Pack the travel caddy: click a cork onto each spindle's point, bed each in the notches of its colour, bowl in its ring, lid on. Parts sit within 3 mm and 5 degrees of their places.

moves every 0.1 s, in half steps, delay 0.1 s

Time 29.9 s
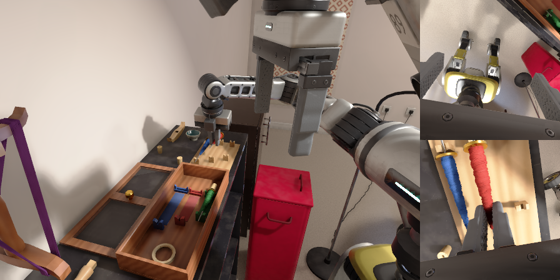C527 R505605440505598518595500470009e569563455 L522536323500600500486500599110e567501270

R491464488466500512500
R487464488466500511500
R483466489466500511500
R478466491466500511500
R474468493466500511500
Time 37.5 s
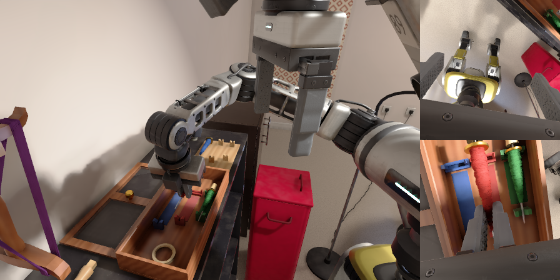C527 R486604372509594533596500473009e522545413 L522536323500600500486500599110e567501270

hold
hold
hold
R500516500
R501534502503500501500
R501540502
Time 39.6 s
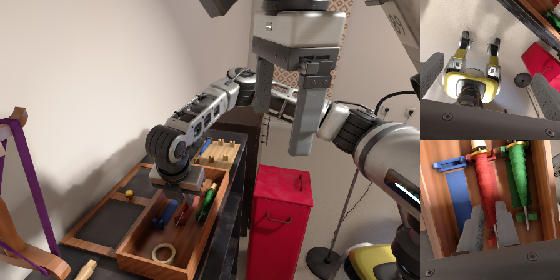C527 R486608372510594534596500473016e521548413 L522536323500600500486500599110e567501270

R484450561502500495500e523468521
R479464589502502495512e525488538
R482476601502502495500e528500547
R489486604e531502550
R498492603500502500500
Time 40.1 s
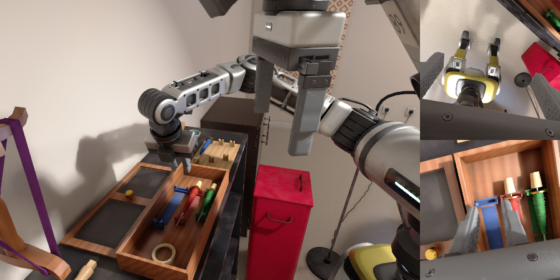C527 R482597393514593535596496472028e527541420 L522537323500600500486500599110e567501270

R504494603499502503500
R510500603500500504500
R520506599500500504500
R529510596498502505500
R536518587
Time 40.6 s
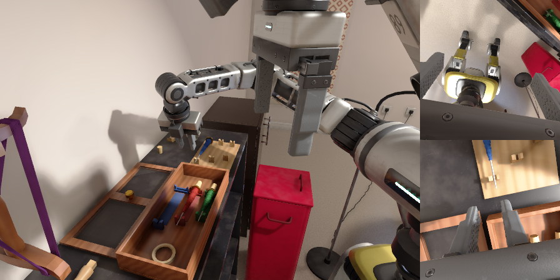C527 R484596418512594533596498471028e540546437 L522536323500600500486500599110e567501270

R539526571501500502500e555524544
R530530546
R516528520
R507522506
R501510502
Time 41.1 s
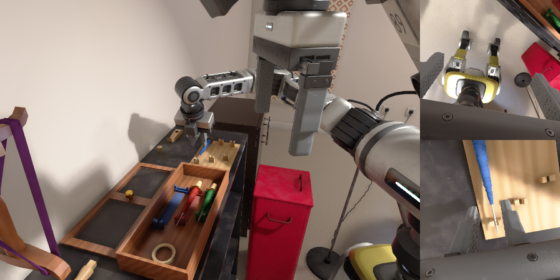C527 R492604435510594533596500471028e552552447 L522536323500600500486500599110e567501270

hold
R499500498
hold
R502504506
R505512519
R508520527
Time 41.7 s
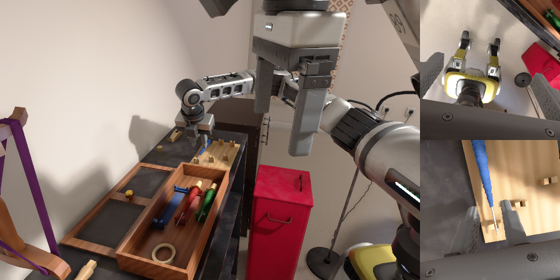C527 R492605436510594533596500471028e552553448 L522536323500600500486500599110e567501270

R507528525
R506534515
R503538508
R501532502
R500520500
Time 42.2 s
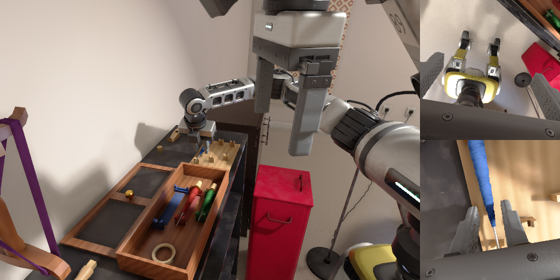C527 R494614441510594533596500471028e555556450 L522536323500600500486500599110e567501270

R500508500
hold
hold
R500500500500502500472
hold
hold
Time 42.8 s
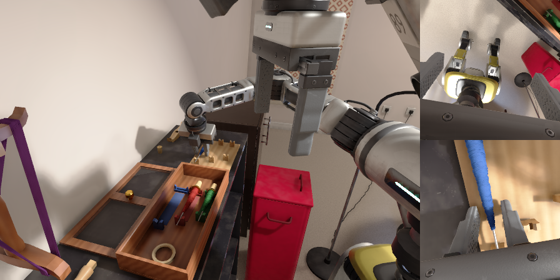C527 R494616441510594533595500470023e555557450 L522536323500600500486500599110e567501270

hold
hold
hold
R499478498
R499456498498500501500
R501450497490504508500
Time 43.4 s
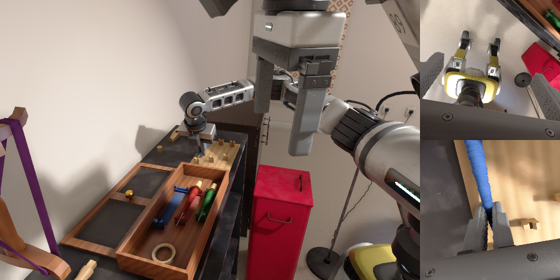C527 R494615441511594533595500470008e555557449 L522536323500600500486500599110e567501270

R500454496482510515500
R499458496477514519500
R496458495475514520500
R494458496476514522500
R491458499476514522500
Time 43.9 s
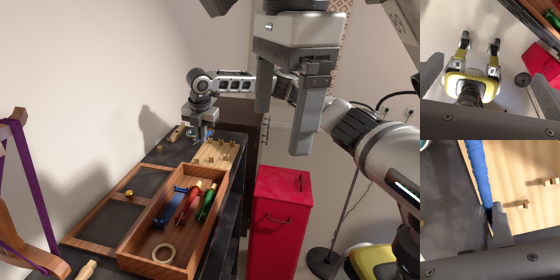C527 R493601439499599516592507461008e562558453 L522536323500600500486500599110e567501270

R485458501474514522500
R482460502474514522500
R478464504476514522500
R475464507476514522500
R471468509474514522500
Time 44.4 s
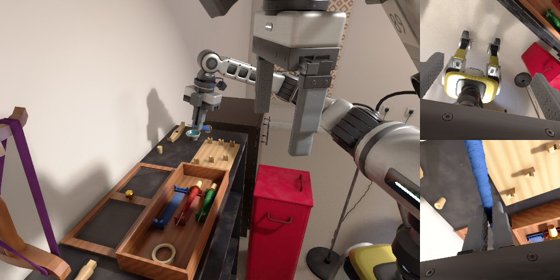C527 R489590440479598493583514446008e568561455 L522536323500600500486500599110e567501270

R469472509474514522500
R466474511477512524500
R464476511477512524500
R464480511474512522500
R463482509474512522500
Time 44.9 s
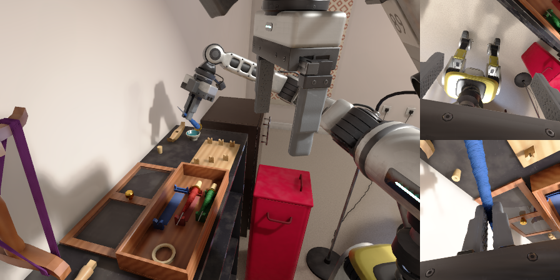C527 R481583442459588477573517434008e571563456 L522536323500600500486500599110e567501270

R464484511474512522500
R462486512474512522500
R462490512474512522500
R464490511475512524500
R464494511475512524500
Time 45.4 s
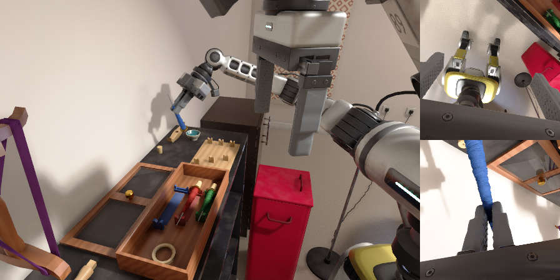C527 R470578445437567461561512421008e572565456 L522536323500600500486500599110e567501270

R464496511474512522500
R463498509474512522500
R464502507476512522500
R471512502480510516500
R478520498487506511500
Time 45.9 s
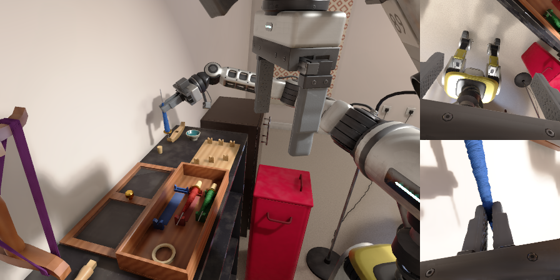C527 R460577448420541456549503413008e573566456 L522536323500600500486500599110e567501270

R486514497
R495508498
R499502498500500500500
R499500498
hold
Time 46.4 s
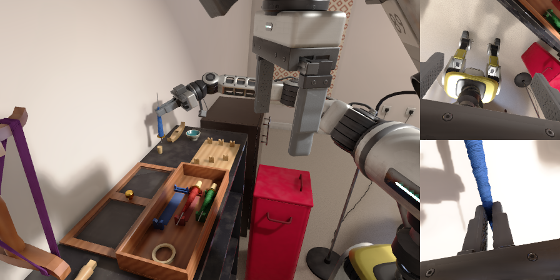C527 R456580448417534456547500412008e572566456 L522536323500600500486500599110e567501270

hold
R492504503
R486510503
R486514503
R491516503499500498500
R494524502
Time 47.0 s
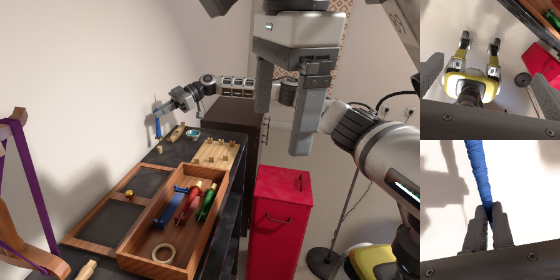C527 R454582448417534456547500412008e570565455 L522536323500600500486500599110e567501270

R498530501
R500520500
hold
hold
hold
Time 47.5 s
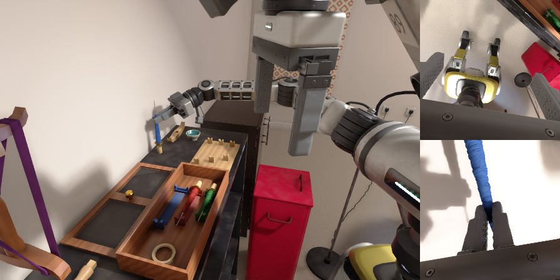C527 R453587448417535456547500412008e569565455 L522536323500600500486500599110e567501270

hold
R501512502
R501526502
R501534502500500496500
R501540504503500490500
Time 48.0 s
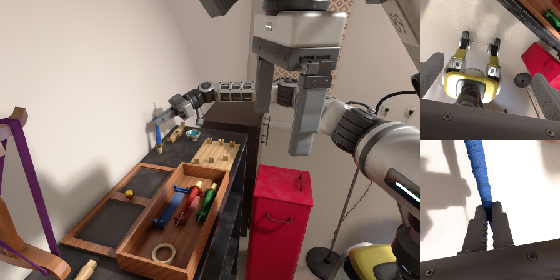C527 R453589448417534456547500412008e569565455 L522536323500600500486500599110e567501270

R500556506506500487500
R500566506507498485500
R501570508
hold
hold
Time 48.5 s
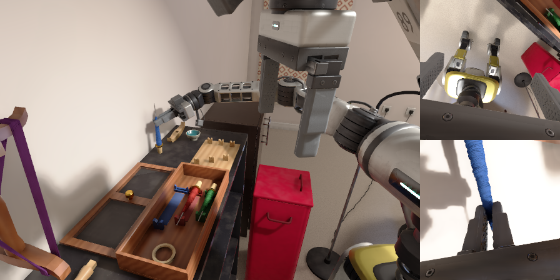C527 R453589448417534456547500412008e567565455 L523536322499600501486499599110e567500270

R500564506
hold
hold
R501544504504500488500
R501530502502500493500
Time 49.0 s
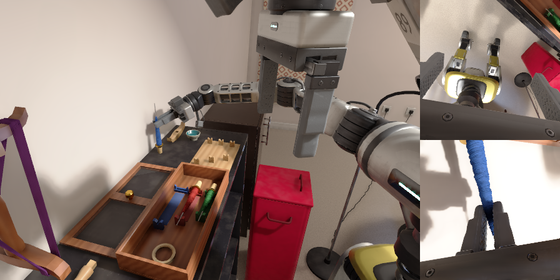C527 R453591448417535456547500412010e567565455 L523536322499600501486499599110e567501270

R500516500500500496500
R499502498501498497500
R499482492503496497500
R501462485509496495500
R502460470519492489500
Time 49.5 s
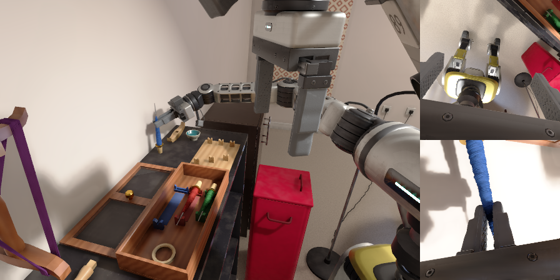C527 R453590448418536455548500412009e568566455 L522536323500600500486500599110e567501270

R504470458526488484500
R503480450527486481500
R506484447529486481500
R508488446529486481500
R508490446530488483500
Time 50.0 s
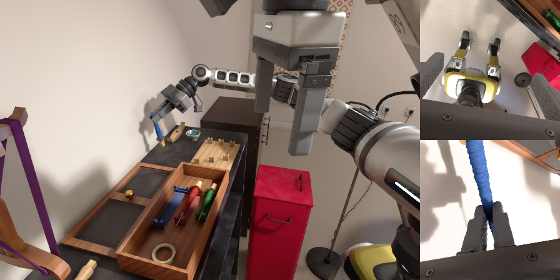C527 R454582436430558458558512419009e564561454 L522536323500600500486500599110e567501270

R509494443530488483500
R511496443529486481500e468464482
R513498442529486481500e469458479
R514500439530488483500e468462478
R514504439529488481500
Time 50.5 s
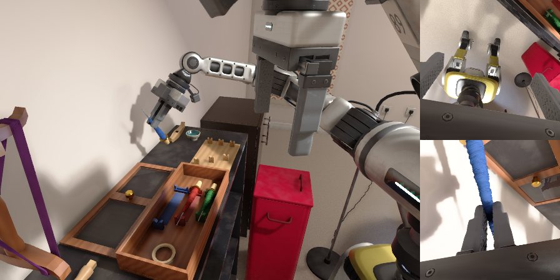C527 R457580421446579470570522432009e556553449 L522536323500600500486500599110e567501270

R516506439529488481500
R517510436529488481500
R518512434530490483500
R520516433530490483500
R522520432531490480500
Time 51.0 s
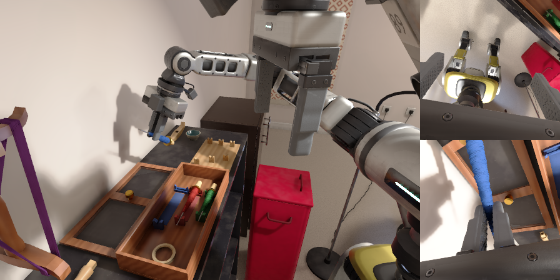C527 R462582403464593490581526447009e545543440 L522536323500600500486500599110e567501270

R524526432531490480500e454464440
R524530432529492481500
R526534431529492481500
R528542432531492480500
R528550438529494481500
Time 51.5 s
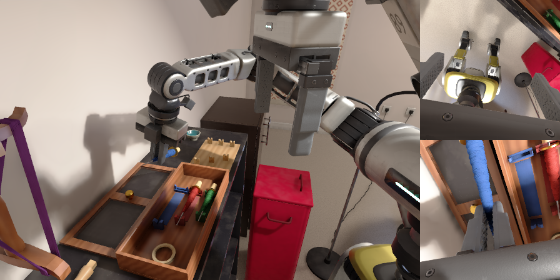C527 R468588386479597514589524461009e533535423 L522536323500600500486500599110e567501270

R525554446527494481500
R517554466520494486500e468508442
R509548484512498491500
R504528494505500496500
R502512499
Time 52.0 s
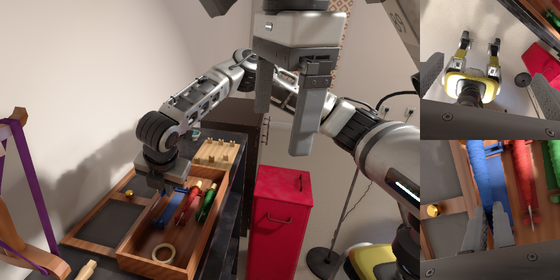C527 R474602373493593536594518472009e523537406 L522536323500600500486500599110e567500270

R500504500
hold
hold
hold
R501516502
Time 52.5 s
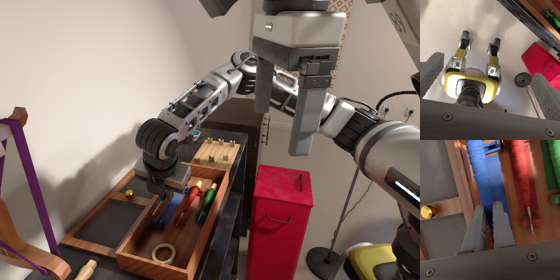C527 R474605372494592538594518472009e522538406 L522536323500600500486500599110e567500270

R501532504
R501538504502500499500
R500534500
R499530498
R500522500
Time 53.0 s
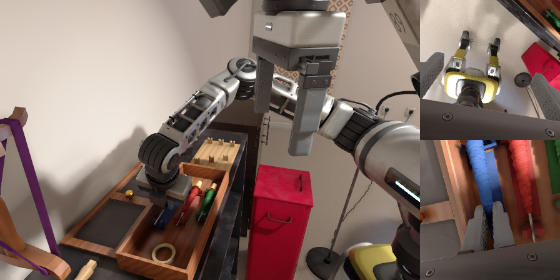C527 R474613373494592538594517472009e521541406 L522536323500600500486500599110e567500270

R501512502
R500504500
hold
hold
R500500500500500500510
R500500500500500500507
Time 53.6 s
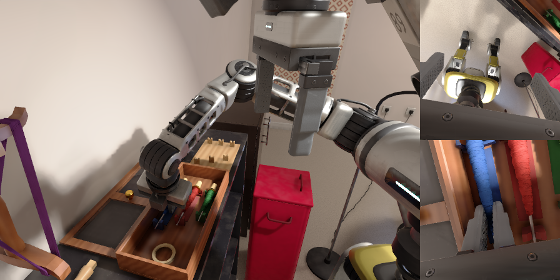C527 R474616373494592538594518472009e520543405 L522536323500600500486500599110e567500270

hold
hold
R500498500
R500480500
R500458500
R500446500497498499500e511472502
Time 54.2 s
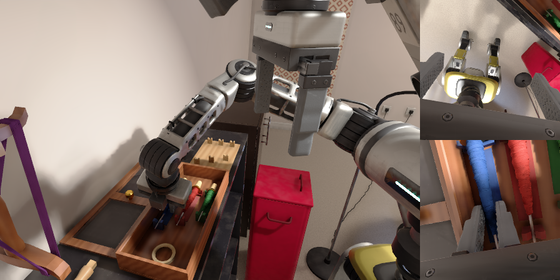C527 R474614373494592538594518472016e520542406 L522536323500600500486500599110e567500270

R500444504497496499500
R503448520497490499500
R508452540496482495540
R512462568493474494540
R514472589493470492540
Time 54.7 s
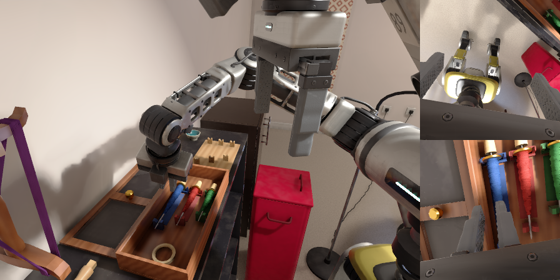C527 R475600377493593536597515479018e525535412 L522536323500600500486500599110e567500270

R515482599493468492533e557508585
R515488599491468493500
R513494600491468493500
R512498602493468492500
R512502602493468492500
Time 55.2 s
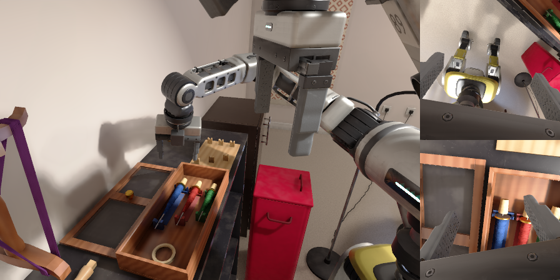C527 R479595404490596525599508508082e541540435 L522536323500600500486500599110e567501270

R511502600493468492500e554532548
R511504600493468492500e548526538
R511506600493466492500e542530532
R510508601495466491500e531538525
R508508602495468491500
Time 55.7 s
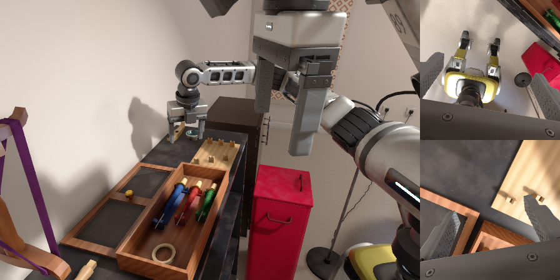C527 R482595432491599514592503538082e555549448 L522536323500600500486500599110e567501270

R508510602493468492500
R508512602493466492500
R506514602493466492500
R504514599493468492500
R502514587493472494500
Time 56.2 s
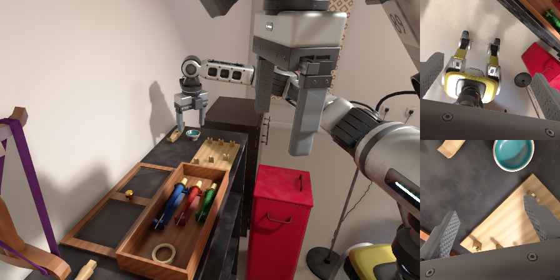C527 R484598457495600505578500562082e557555450 L522536323500600500486500599110e567501270

R500514570496476495500
R499518543499484496500
R498520518
R498514505502498499500
hold
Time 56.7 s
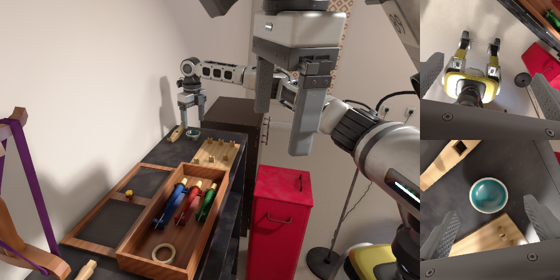C527 R485603476500600500564500577082e550555447 L522536323500600500486500599110e567501270

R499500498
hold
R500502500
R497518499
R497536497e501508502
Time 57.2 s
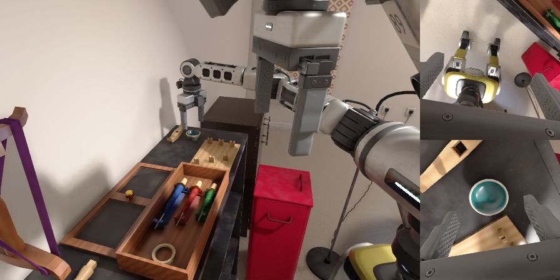C527 R485604476500600500564500577082e550555447 L522536323500600500486500599110e567501270

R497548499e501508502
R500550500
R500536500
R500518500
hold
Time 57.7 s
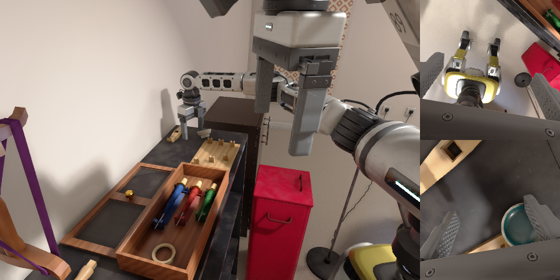C527 R484615476500600500564500577082e550558447 L522536323500600500486500599110e567500270

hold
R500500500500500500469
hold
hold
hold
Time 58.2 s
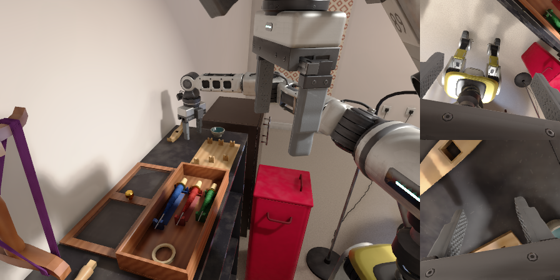C527 R484616476500600500564500577051e550558447 L522536323500600500486500599110e567500270

hold
hold
R515480505501506502531
R529460510501514502500
R537450514503524501500
R539448513503530501500
